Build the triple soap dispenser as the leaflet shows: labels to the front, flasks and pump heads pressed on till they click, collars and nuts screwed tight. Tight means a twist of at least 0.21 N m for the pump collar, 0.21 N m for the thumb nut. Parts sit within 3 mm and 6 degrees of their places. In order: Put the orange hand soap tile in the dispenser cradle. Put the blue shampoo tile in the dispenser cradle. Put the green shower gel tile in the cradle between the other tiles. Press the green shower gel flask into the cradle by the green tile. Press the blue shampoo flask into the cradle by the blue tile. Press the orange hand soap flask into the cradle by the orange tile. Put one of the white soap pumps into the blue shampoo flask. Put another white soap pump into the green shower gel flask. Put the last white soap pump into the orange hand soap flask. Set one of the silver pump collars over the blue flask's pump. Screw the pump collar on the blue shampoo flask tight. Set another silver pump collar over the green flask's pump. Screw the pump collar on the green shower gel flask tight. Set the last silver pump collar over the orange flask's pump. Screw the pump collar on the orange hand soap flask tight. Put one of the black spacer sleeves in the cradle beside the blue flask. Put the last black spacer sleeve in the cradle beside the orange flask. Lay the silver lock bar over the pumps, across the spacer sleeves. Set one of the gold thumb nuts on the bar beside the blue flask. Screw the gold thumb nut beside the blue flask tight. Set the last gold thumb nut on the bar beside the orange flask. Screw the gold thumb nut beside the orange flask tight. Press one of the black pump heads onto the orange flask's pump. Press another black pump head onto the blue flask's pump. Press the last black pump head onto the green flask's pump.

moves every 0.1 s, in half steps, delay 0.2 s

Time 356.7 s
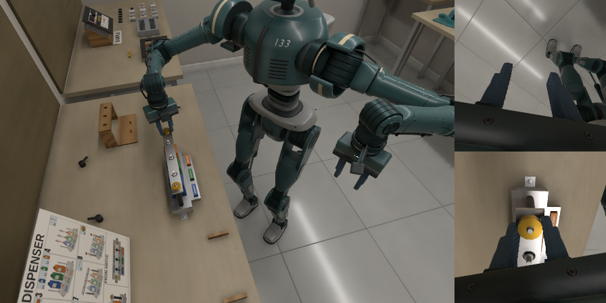C548 R438680436501600500586500550029e428638509 L576647353500600500429500570045e643614377

hold
hold
R502498501500496500500
R500498500500472500500
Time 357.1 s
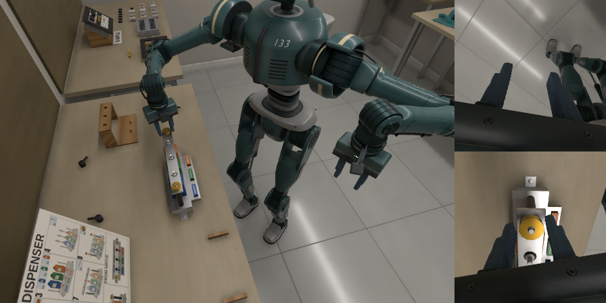C548 R438680436501600500587500550038e428638509 L576647353500600500429500570045e643614377

R500500500500442500500
R500500500500414500500
R500500500500394500500
R500500500500386500500
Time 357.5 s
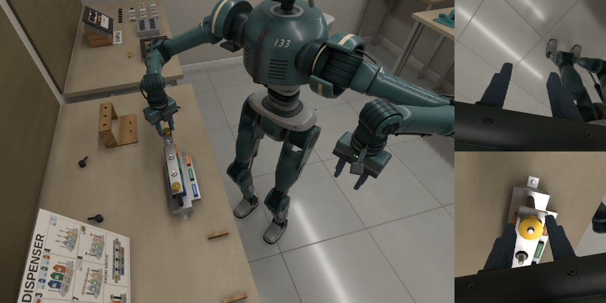C548 R438680436500600500561500579038e427637509 L576647353500600500429500570045e643614377

R500500500498384499500e494480503
R500498500498384499500
R499498502500384500500
R500500500500384500500
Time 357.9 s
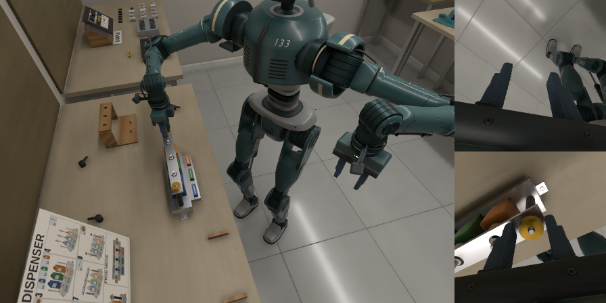C548 R438680436500600499481500598038e426633510 L576647353500600500429500570045e643614377

R500500500501386498500
R498500499501384498500
R500500500500382500500
R500500500500384500500e495484502
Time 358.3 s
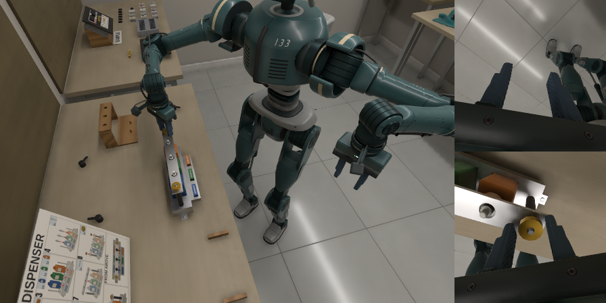C548 R438680436500600500413500550038e425631509 L576647353500600500429500570045e643614377

R500500500500384500500
R500500500501386498500
R500500500499384497500
R500500500498384499500
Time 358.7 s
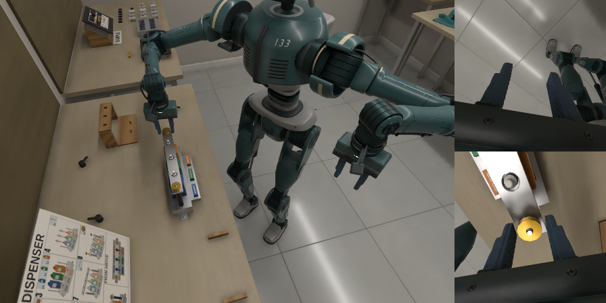C548 R438680436500600500406500467038e424628509 L576647353500600500429500570045e643614377

R500500500500384500500
R500498500500386500500
R500498500500384500500e496484500
R499500502500384500500
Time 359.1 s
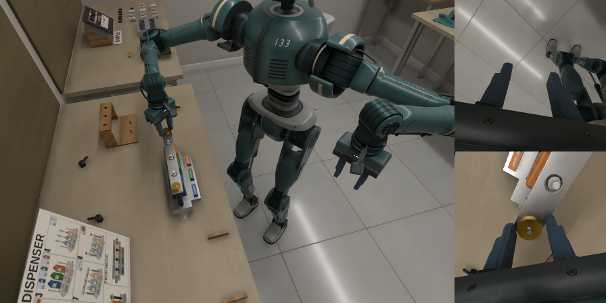C548 R438680436500600500463500407038e424627509 L576647353500600500429500570045e643614377

R500500500501384498500
R500500500501384498500
R500500500498388499500
R500500500498408499500
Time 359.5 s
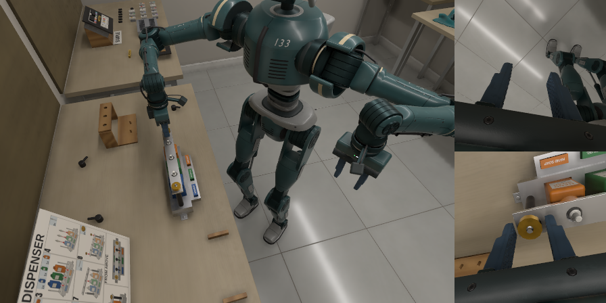C548 R438680436501600500547500412038e423624509 L576647353500600500429500570045e643614377

R500500500500434500500
R498500499500464500500
hold
hold
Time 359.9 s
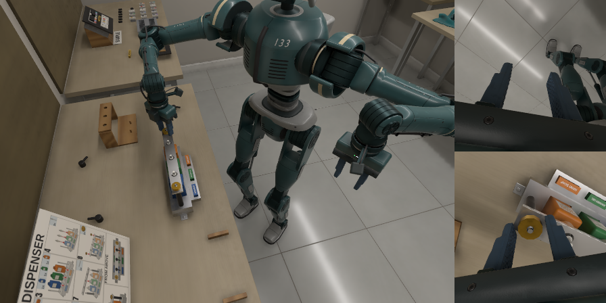C548 R438680436500600500584500446038e423624509 L576647353500600500429500570045e643614377

hold
R500500500500500500488
hold
hold
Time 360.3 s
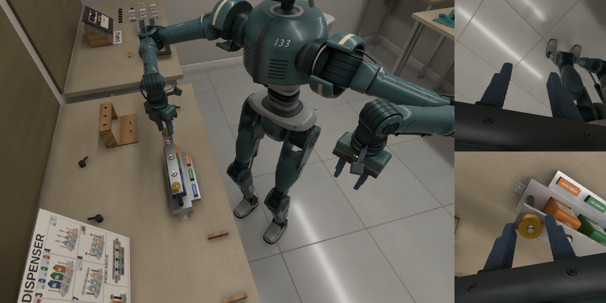C548 R438680436501600500585499447029e423623509 L576647353500600500429500570045e643614377

hold
R500500500500516500500
R500500500500544500497
R500502500500572500500e500500500
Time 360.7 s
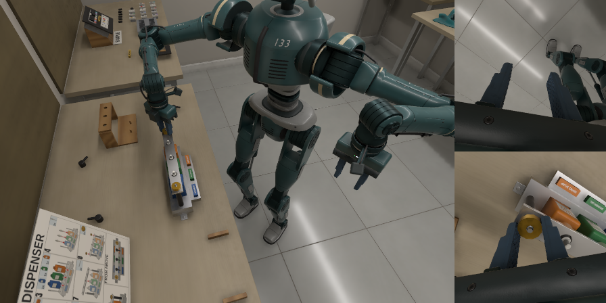C548 R438680436501600500582499443028e423624509 L576647353500600500429500570045e643614377

R500502500501596503500
R502502501501610503500
R502502501500616500500
R503502499500616500500
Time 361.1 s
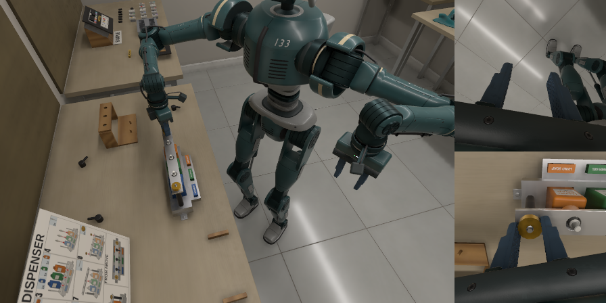C548 R438680436500600500530500405027e423625509 L576647353500600500429500570045e643614377

R503502499500616500500
R501502498500616500500
R502502497500616500500e501504498
R502502497500616500500
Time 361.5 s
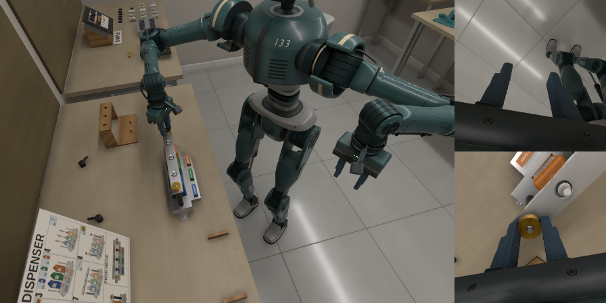C548 R438680437500600500447500415027e424627510 L576647353500600500429500570045e643614377

R502502497500616500500
R502502497500614500500
R500502496499614502500
R500502496499616502500
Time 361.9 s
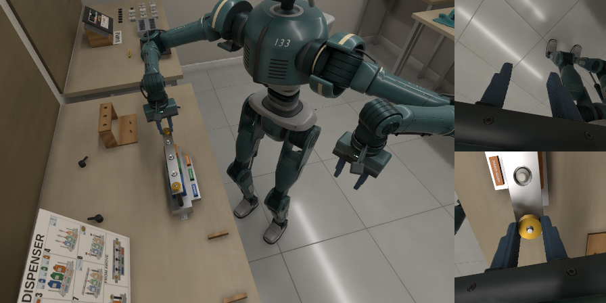C548 R438680437501600500401501485027e425629510 L576647353500600500429500570045e643614377

R500502496499618502500
R500502496499618502500e503508499
R498502495499618502500
R497502496500616500500
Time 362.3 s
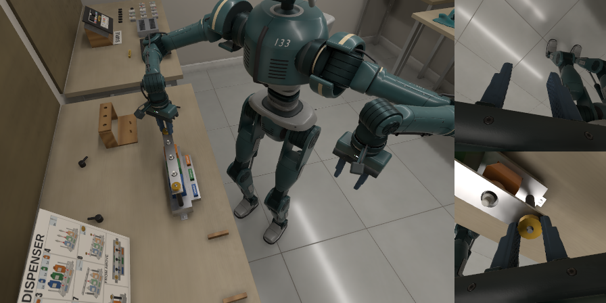C548 R438680437500600500424500565027e425631510 L576647353500600500429500570045e643614377

R497502496500616500500
R497502496499616502500
R497502496499616502500
R498502499501616503500e503510499
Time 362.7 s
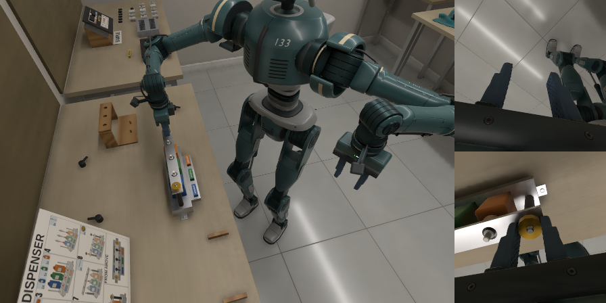C548 R438680436501600500500500600027e427634509 L576647353500600500429500570045e643614377

R498502499501616503500
R498502499499604502500
R498502499500580500500
R498502499500552500500
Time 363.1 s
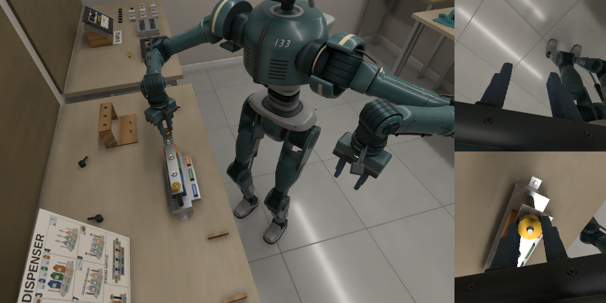C548 R438680436500600500573500568027e427637509 L576647353500600500429500570045e643614377

hold
hold
R500502500500500500500
hold
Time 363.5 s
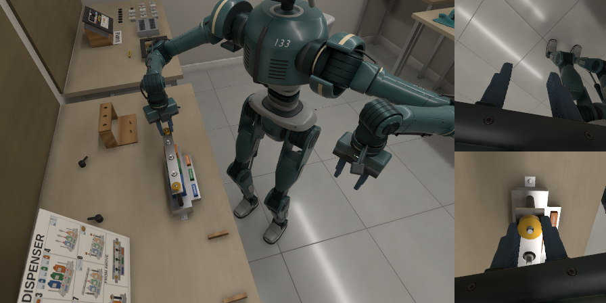C548 R438680436501600500587500549027e428638509 L576647353500600500429500570045e643614377

hold
R500502500500500500511
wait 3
R500498500500484500500
R500498500500456500500
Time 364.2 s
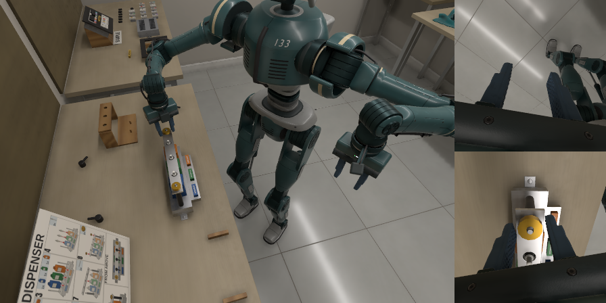C548 R438680436501600500587500549038e428638509 L576647353500600500429500570045e643614377

R500500500500426500500
R500500500500402500500
R498500499498388499500e493480501
R500500500498384499500
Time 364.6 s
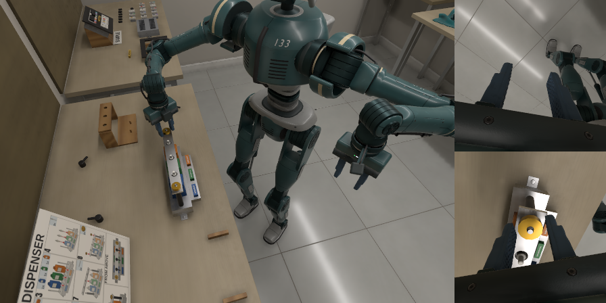C548 R438680436500600500561500579038e427637509 L576647353500600500429500570045e643614377

R500500500500382500500
R500500500500382500500
R500500500501382498500
R500500500501382498500
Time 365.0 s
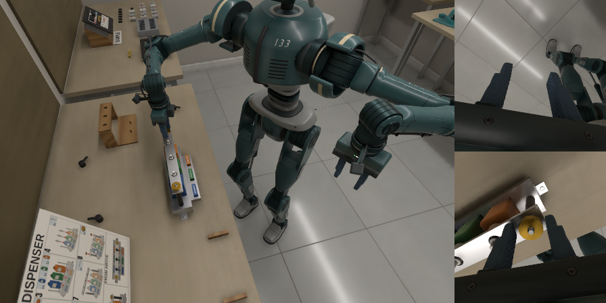C548 R438680436500600500480500598038e426633509 L576647353500600500429500570045e643614377

R500500500498382499500e495482502
R500498500498384499500
R500500500500384500500
R500500500500382500500
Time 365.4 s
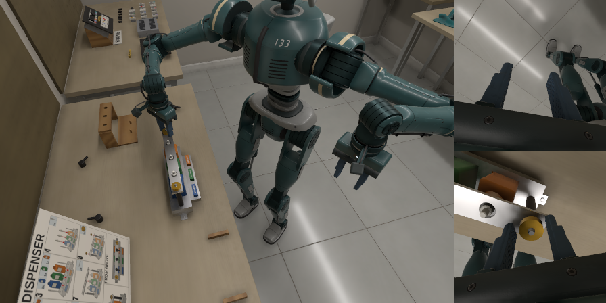C548 R438680436500600499412500548038e425630510 L576647353500600500429500570045e643614377

R499500502501382498500
R499500502501384498500
R500500500500382500500
R500500500498382499500e496482500
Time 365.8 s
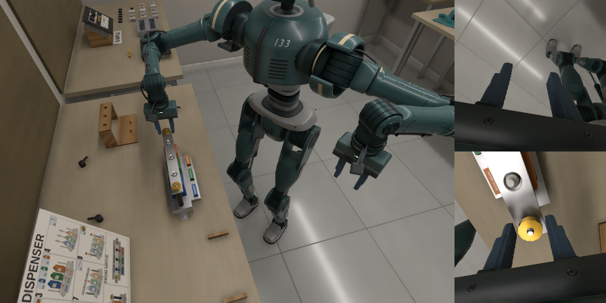C548 R438680436501600500407501464038e424628509 L576647353500600500429500570045e643614377

R500500500498382499500
R498500499500382500500
R500500500500382500500
R500500500500382500500
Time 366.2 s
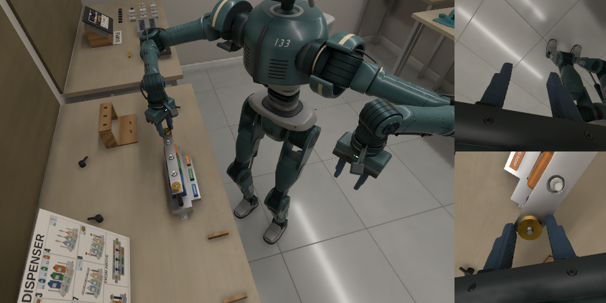C548 R438680436500600499467500405038e424625510 L576647353500600500429500570045e643614377

R500500500500384500500
R500500500501384498500
R500500500501382498500
R500500500498382499500
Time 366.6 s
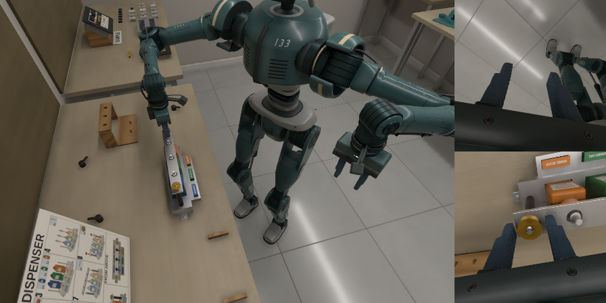C548 R438680436500600500551500414038e423624509 L576647353500600500429500570045e643614377

R500500500498396499500e497486501
R500500500500420500500
R500500500500448500500
R500500500500476500500
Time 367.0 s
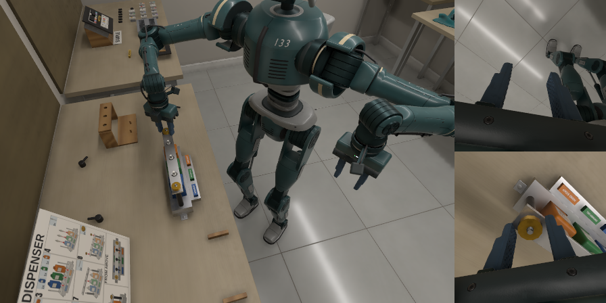C548 R438680436500600500597500477038e423622509 L576647353500600500429500570045e643614377

hold
hold
R500500500500502500485
hold
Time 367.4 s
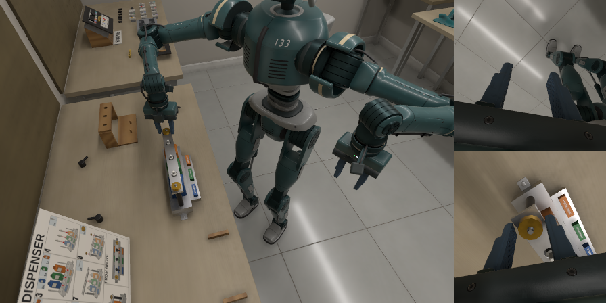C548 R438680436500600500600500494038e423622509 L576647353500600500429500570045e643614377

hold
hold
R498500499500504500500
R498500499500528500494
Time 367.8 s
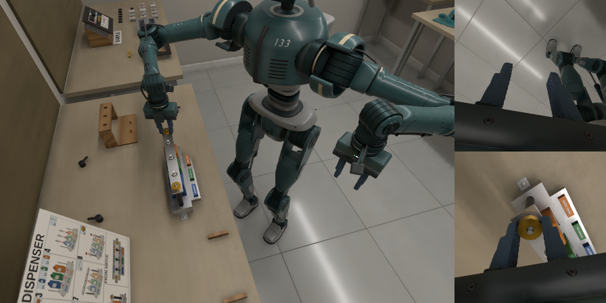C548 R438680436500600500600500493028e423622509 L576647353500600500429500570045e643614377

R498500499500558500500
R500500500500586500500
R500500500500606500500
R500500500500614500500
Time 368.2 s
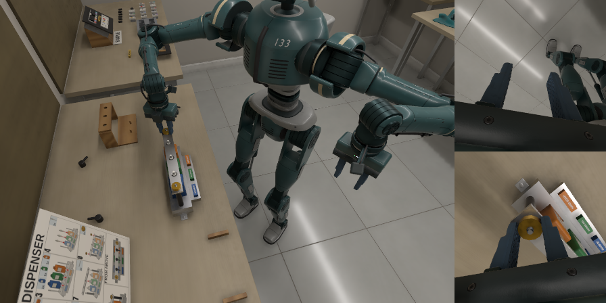C548 R438680436500600500593499464028e423623509 L576647353500600500429500570045e643614377

R500500500502614501500
R500500500501616503500e501504498
R501500498501618503500
R501500498502618501500
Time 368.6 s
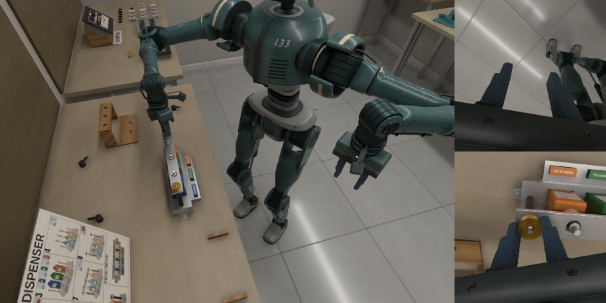C548 R438680436501600500537499407027e424625510 L576647353500600500429500570045e643614377

R501500498500616500500
R501500498500614500500
R501500498500616500500
R502500497500616500500e502508497
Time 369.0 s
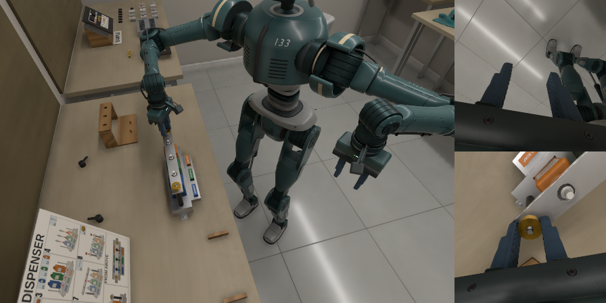C548 R438680437500600500453500412027e424627510 L576647353500600500429500570045e643614377

R502500497502616501500
R500500496502616501500
R500500496499616502500
R500500496499616502500e503508499
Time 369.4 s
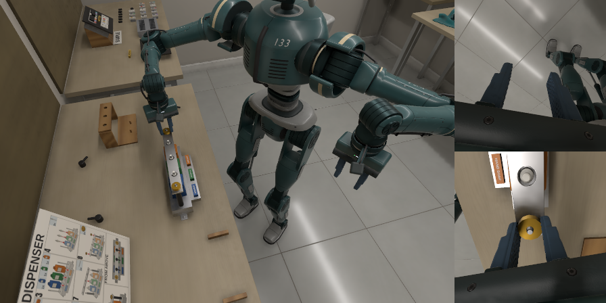C548 R438680437500600500402500478027e425629510 L576647353500600500429500570045e643614377

R500500496499616502500
R500500496499616502500
R499500497501616503500
R499500497501616503500
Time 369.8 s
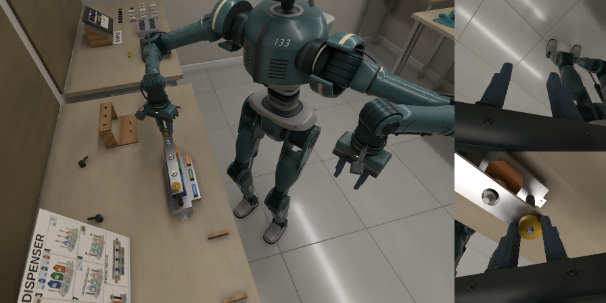C548 R438680437501600500420501559027e426632510 L576647353500600500429500570045e643614377

R497500496501616503500e502510497
R499502497501606503500
R499502497500596500500
R501500498500584500500
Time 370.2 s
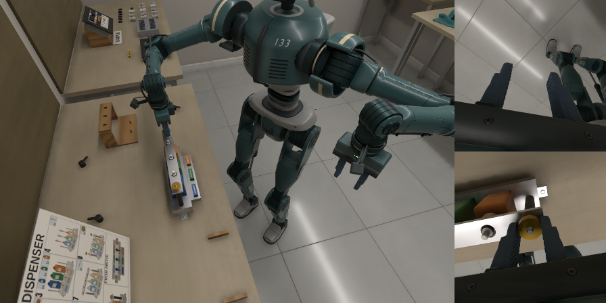C548 R438680436500600500490500599028e426634509 L576647353500600500429500570045e643615377

R499500497500572500500
R499500497499560502492
R501500498499546502504
R501500498500526500500
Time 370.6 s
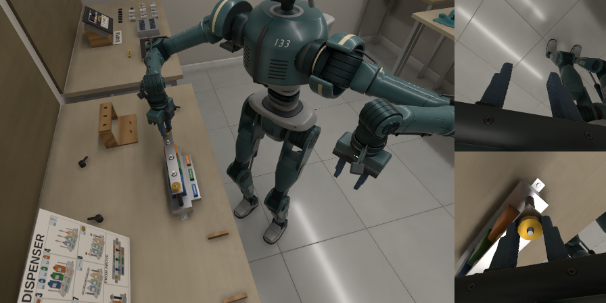C548 R438680436500600500550500586027e427636509 L576647353500600500429500570045e643615377

hold
hold
hold
hold
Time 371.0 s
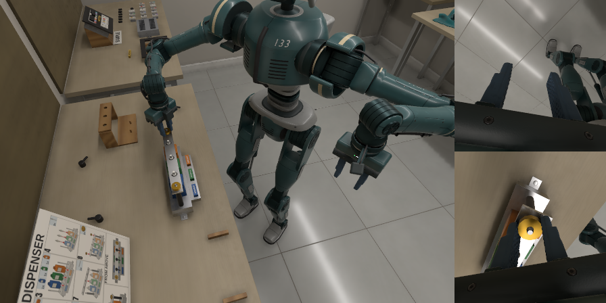C548 R438680436500600500559500581027e427637509 L576647353500600500429500570045e643615377

R498500499500502500511
hold
hold
hold
hold
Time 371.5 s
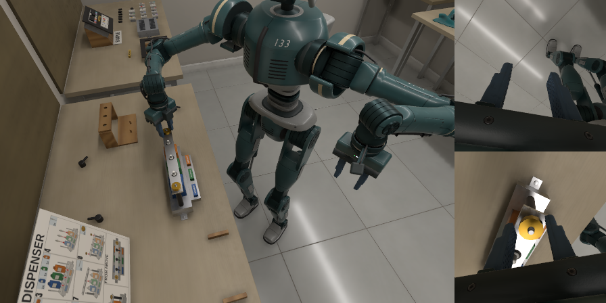C548 R438680436500600500560500580038e427637509 L576647353500600500429500570045e643615377

hold
R502480501
R501460507500500500508
R493458544500494500500e494468543
R488472587500488500500e501456592
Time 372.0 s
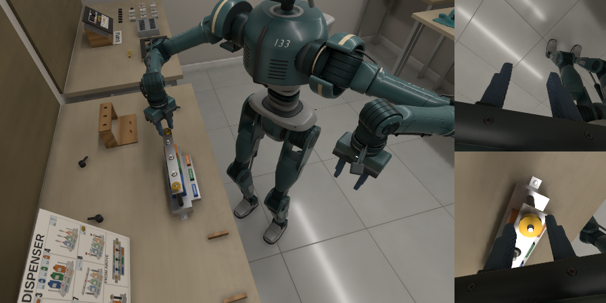C548 R438676437500600500560500580038e427636509 L576647353500600500429500570045e643615377

R485496620498482499500
R484518634500478500500
R485530636501478498500
R483536635501480498500
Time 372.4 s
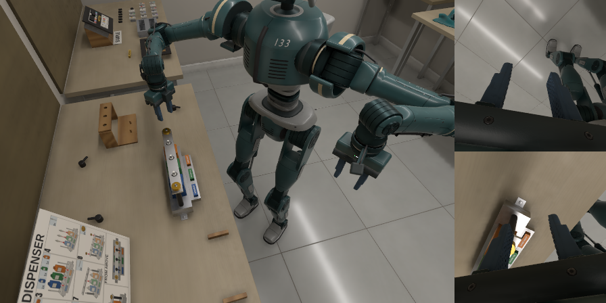C548 R435675460500600500549501587046e430625534 L576647353500600500429500570045e643614377

R483538635500482500500
R485540636500482500500
R484546634500480500500
R484554626500478500500e553422532
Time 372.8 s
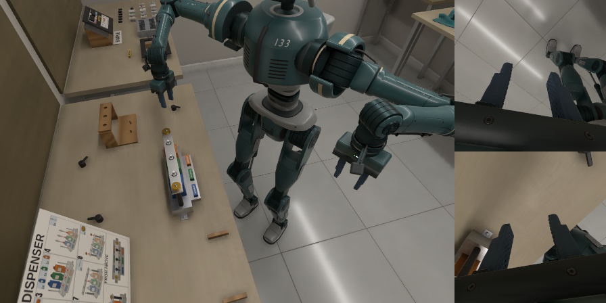C548 R432683489500600500536500593046e444601557 L576647353500600500429500570045e643614377

R484570610500482500500
R488580587500486500500
R495572554500490500500
R499554522
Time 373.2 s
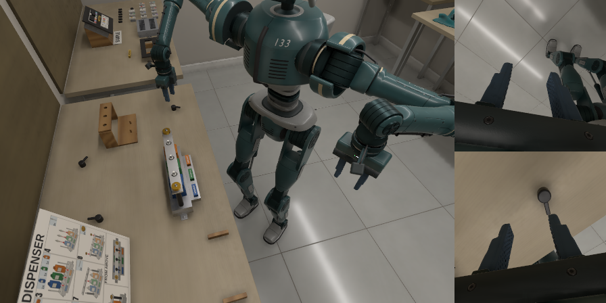C548 R428697512500600500523500597046e451590561 L576647353500600500429500570045e643614377

R500530504502498501500
hold
hold
hold
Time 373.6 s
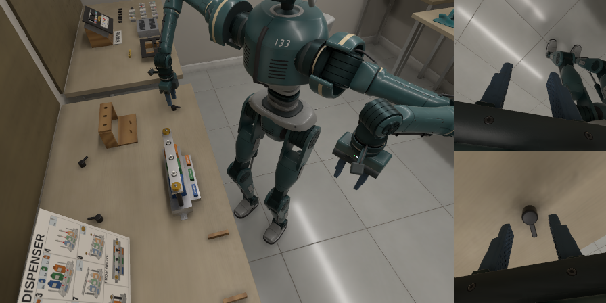C548 R428705515500600500520500598046e448594560 L576647353500600500429500570045e643614377

R501512498
R501526498500498500500
R501534498
R500538500
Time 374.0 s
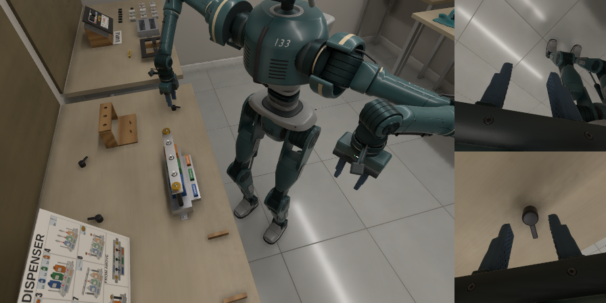C548 R428707515500600500520500598046e447596560 L576647353500600500429500570045e643614377

R500534500
R500528500
R500516500500498500500
R500506500
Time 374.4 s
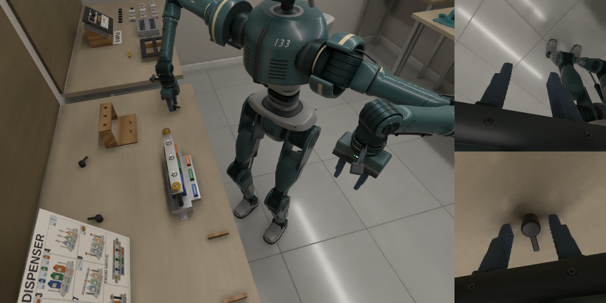C548 R428714515500600500519500598046e445601558 L576647353500600500429500570045e643614377

hold
R501500498500500500470
hold
hold
hold
